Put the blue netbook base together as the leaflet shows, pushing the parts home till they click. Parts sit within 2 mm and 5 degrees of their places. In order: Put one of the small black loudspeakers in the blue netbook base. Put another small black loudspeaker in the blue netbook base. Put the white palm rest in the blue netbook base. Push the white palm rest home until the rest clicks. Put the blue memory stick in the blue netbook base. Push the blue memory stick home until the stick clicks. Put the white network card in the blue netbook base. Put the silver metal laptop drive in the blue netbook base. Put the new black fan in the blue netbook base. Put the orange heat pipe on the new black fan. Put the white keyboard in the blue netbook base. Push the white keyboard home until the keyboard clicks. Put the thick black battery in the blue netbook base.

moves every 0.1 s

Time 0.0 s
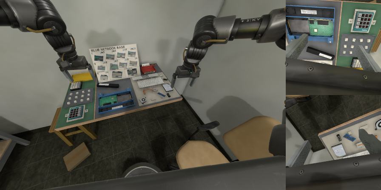C547 R556599363500600500401500490110e601512325 L414584361500600500401500489110e389502304

hold
B503500505
B513500517
B525501533
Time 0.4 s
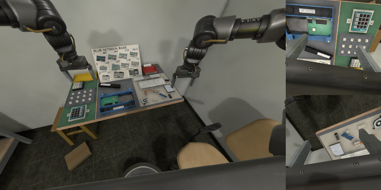C547 R556598363500600500401500490110e600512326 L414584361500600501401500489110e389502306

R497501504 L497503503 B537502549
R495502506 B546502560
L495503503 B552503567
B554503572
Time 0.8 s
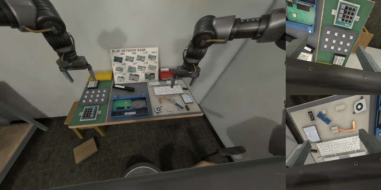C548 R556599363500600500401500490110e600512324 L414585360500600500401500489110e389502304

B553504572
B549503565
B541502554
B532501541
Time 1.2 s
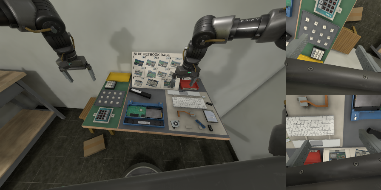C548 R556599363500600499401500490110e603512321 L414585360500600500401500489110e391502303

L503498498 B520501526
R503498496
R504498495 L504497497
hold
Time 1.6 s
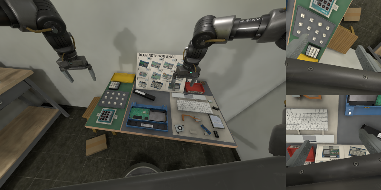C547 R556598363500600500401500490110e600512325 L414584361500600500401500489110e389502304

L501499499
hold
R498501502
hold
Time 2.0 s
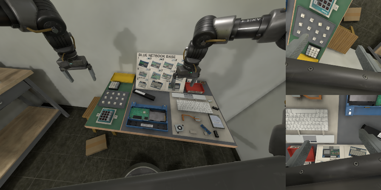C548 R556599363500600500401500490110e601512324 L414585360500600500401500489110e390502304

hold
hold
hold
R507506493500495500460 L500503500500509500500
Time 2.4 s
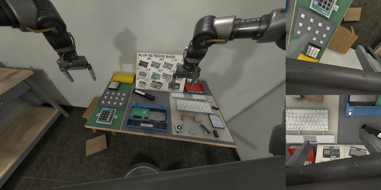C547 R556598363500600500401500490110e600512325 L414584361500600500401500489110e389502305

R515512485500489500460 L501506499500520500500
R527520473500481500460 L504510497500533500500
R536526465500476500460 L506511496500542500500
R541530460500473500464 L506513495500548500500
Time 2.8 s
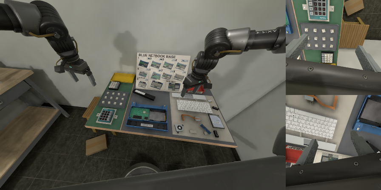C547 R568608351500600500408500462069e612516320 L416589360500600500408500539110e389503305

R541531459500472500500e543519473 L505513496500550500500e499504502
R539531459500471500500e541520471 L504514496500549500500e496510504
R539530459500471500500e540523469 L504515497500549500500e496510504
R540530460499472500500 L504515496500550500500e495511504
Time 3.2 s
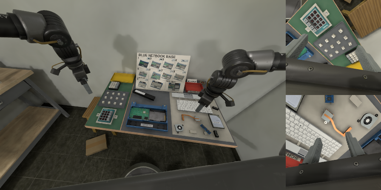C548 R582619337500600500427500432054e630525307 L417594358500600500447500585110e388506306

R540530460499472500500e539534461 L505514496500550500500e498509504
R541531459500472500500e538540456 L506513496500549500500e499507503
R540531459500472499500 L506514496500550500500e498508504
R537529462500473499500 L505514495500550500500
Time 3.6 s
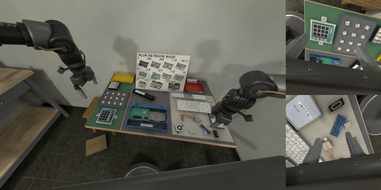C547 R600633318500600500463500407054e645540289 L420600356500600500524500597110e387509308

R532525467500476500500e522533451 L504514496500549500500e497511504
R524518475500482500500e517528460 L503515496500549500500
R517512483500489499500 L504515496500550500500
R508505493500494499500 L505514497500550500500e498509504
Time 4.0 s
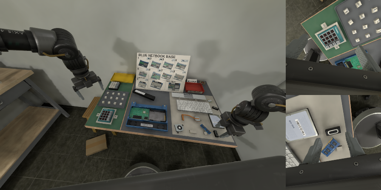C547 R609640309500600500485500401054e652550273 L422606355500600500581500558110e387512309

R503502498 L505514497500549499500
L503514497500546499500
L503512497500542500500e499509503
L503508497500531500500e499509503
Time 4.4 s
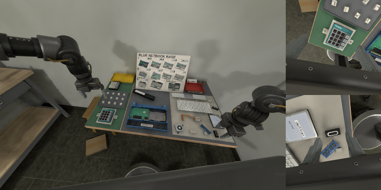C547 R610640309500600500486500401054e652551272 L424612353500600500600500500110e387516311

L503505498500520500500e499506502
L501502499500510500500
hold
hold
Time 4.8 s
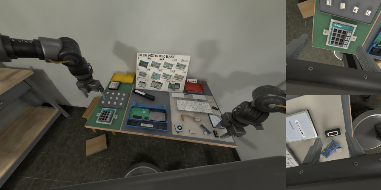C547 R610640309500600500486500401054e652551272 L424612353500600500599500487110e386517311

L500500500
hold
R500505500
R500514501
R500520501
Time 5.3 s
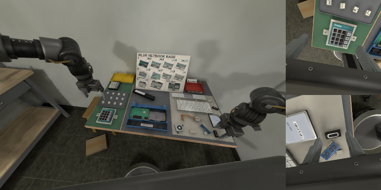C547 R610644309500600499486499401054e652551273 L424612353500600500599500487110e386517311

R500519501
R500514500
hold
hold
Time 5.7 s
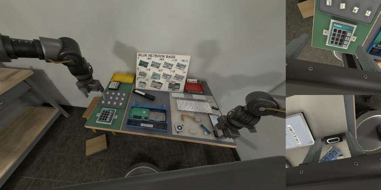C548 R610648309500600499486499401054e651552275 L424612353500600500599500487110e386517311

hold
hold
R500500500501500500460
R500500500501500500460
R500500500500500500460
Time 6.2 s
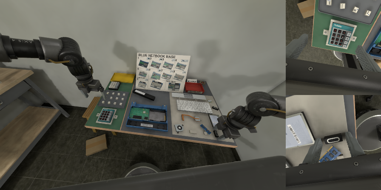C548 R610648309500600500486500401052e651552275 L424613353500600500599500487110e386517311

R500500500500500500460
R500500500500500500460
hold
R499497500
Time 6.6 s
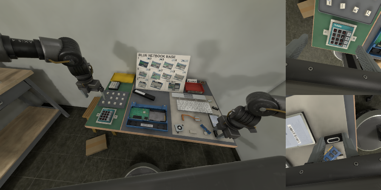C547 R610648309500600500486500401039e651552275 L424613353500600500599500487110e386517311

R499487500
R495476500500499500500
R479475502500493500500
R460480506500486500500e485490541
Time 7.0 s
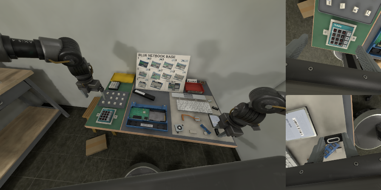C547 R608642309500600501488501401039e651550276 L424612353500600500599500487110e386517311

R444489509499480500500
R433496510499477500500
R429499510499476500500
R429500510500475501500
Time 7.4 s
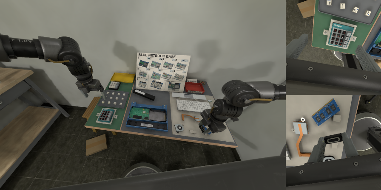C548 R581638313501600500520500402039e636545305 L424612353500600500599500487110e386517311

R430500509500475501500e431493569
R430500509500476501500
R431499509500476500500
R430500510500476500500
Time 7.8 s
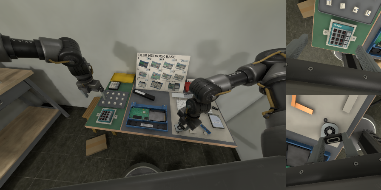C547 R553638318500600500552500415039e606544331 L424613353500600500599500487110e386518311

R431499510500476501500e427497530
R431500509500476501500
R431499510501475501500
R431500509500476500500
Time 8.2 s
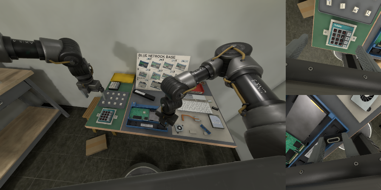C547 R528639321500600500575500434039e576544342 L424613353500600500599500487110e387518311

R430499510500476501500
R431500510500476501500e436499499
R433499510501477501500e439497495
R437500509501478500500e442498492
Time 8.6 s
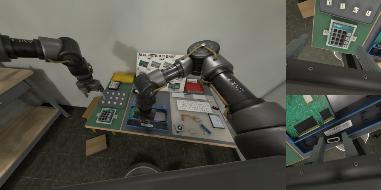C548 R497638326500600499595500467039e549543342 L424612353500600500599500487110e387517311

R450505507501482500500e454503492
R466513505501487501500e468508493
R484518503
R495520502500498501500
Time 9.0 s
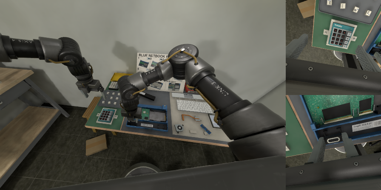C547 R481642328500600500599500486039e534546339 L424613353500600500599500487110e387518311

R501513501
R501505500
hold
hold
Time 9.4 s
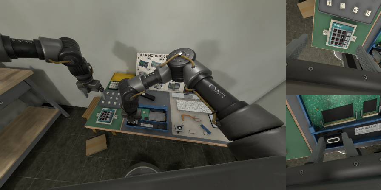C548 R481646328500600500599500487039e534549339 L424613353500600500599500487110e386518311

R500501499
R500502499500501500500
R500504499
R500504500 L500500500
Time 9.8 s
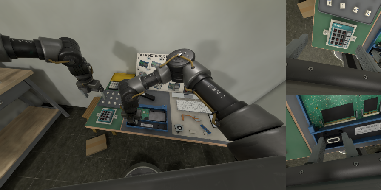C548 R480647328500600500599500486039e533549339 L424613353500600500599500487110e386518311

R500503500
R500502500
hold
R500501500
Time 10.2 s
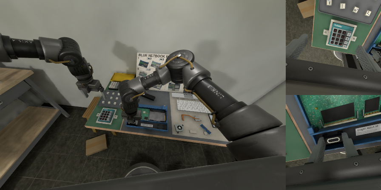C547 R481648328500600500599500486039e533550339 L424613353500600500599500487110e387518311

hold
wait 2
R500501500
R500502500500500500510
R500502500500500500509
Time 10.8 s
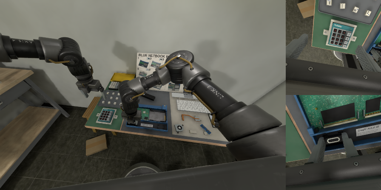C547 R480648328500600500599500486039e533551339 L424613353500600500599500487110e387518311

hold
hold
R501498499
R502487500
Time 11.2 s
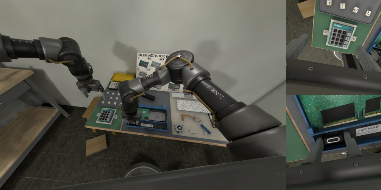C548 R481648328500600500599500486048e533551339 L424613353500600500599500487110e387518311

R506476501
R523476504500502500500
R543483507500503499500
R559491512500504500500
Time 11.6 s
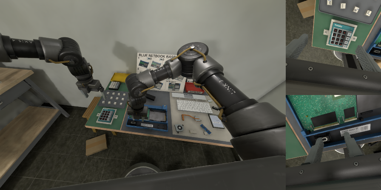C547 R493639330500600501599500483048e543544341 L424613353500600500599500487110e387518311

R565498513500504500500e562493506
R568501513500504500500e566494502
R567500513499504499500
R567500513499505499500
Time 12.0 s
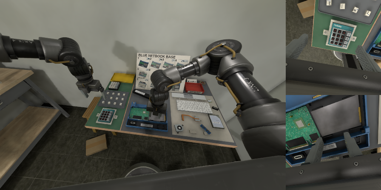C547 R520640335500600500597500477048e570542342 L424613353500600500599500487110e387518311

R567501512500505500500
R568501512500504500500
R569500513500504500500e566496476
R569500513500505499500e560496473
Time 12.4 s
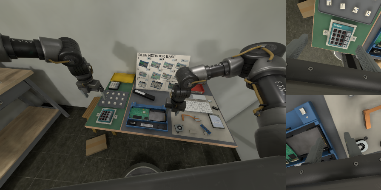C548 R548639340499600500596501471048e598541335 L424612353500600500599500487110e386517311

R567500513500505499500e557498470
R567500513500504499500e554499467
R567500513500504500500e549500465
R569500513500505500500e544501464
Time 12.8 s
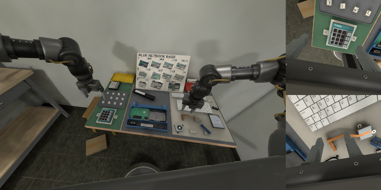C548 R575640346499600500594500465048e620542321 L424613353500600500599500487110e387518311

R568500513500505499500e536502467
R568501513500504499500e532503468
R567500513501504499500e526503471
R567500513501505500500e521501474
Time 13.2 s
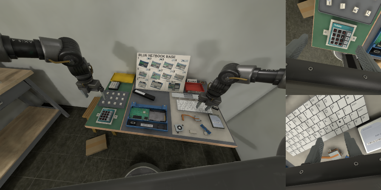C547 R603640351500600500591500459048e633542308 L424612353500600500599500487110e386517311

R568500513500505500500e517506479
R564500512500504499500e512509485
R558501511500504499500
R544501508
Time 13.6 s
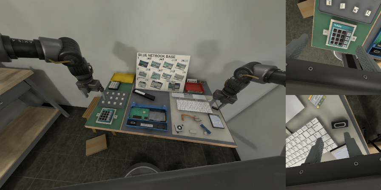C547 R626640355499600500589500455048e639545301 L424612353500600500599500487110e386518311

R528499506500502499500
R512499503
hold
R500500500
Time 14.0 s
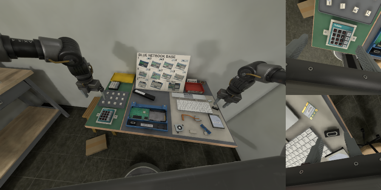C547 R634640357500600500588500453048e639545301 L424612353500600500599500487110e387517311

hold
hold
R499509501501504500500
R499518501501507500500
R499521501
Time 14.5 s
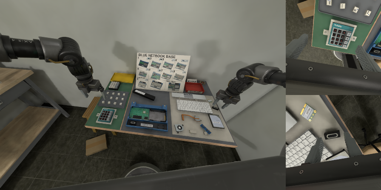C547 R634644357500600500586500449048e639547302 L424612353500600500599500487110e387517311

R500517501500502500500
R500510500
hold
hold
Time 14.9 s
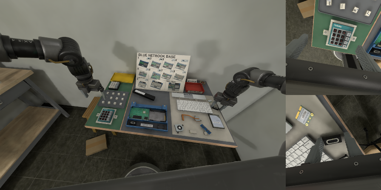C548 R634648357500600500585500447048e638549303 L424612353500600500599500487110e386517311

hold
hold
R500501500500500500460
R500500500500500500460
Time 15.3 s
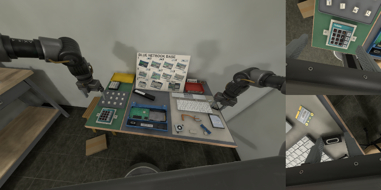C548 R634648357500600500585500447048e638550303 L424612353500600500599500487110e386517311

R500500500500500500460
R499499500500500500460
R500500500500500500490
R500500500500500500490
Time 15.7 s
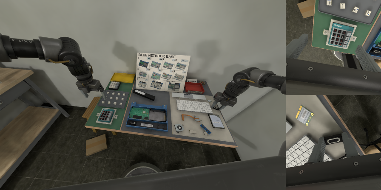C547 R634648357500600500585500447039e638550303 L424612353500600500599500487110e387517311

R500493500500500500490
R499482499
R489474496500499500500
R471476490500497500500
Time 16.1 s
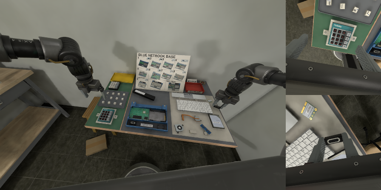C548 R632642356500600501585500447039e639547301 L424612353500600500599500487110e386517311

R454484485500495500500
R442492481499493500500e499493502
R437498480499493501500e494494509
R435500479499493501500e488496516
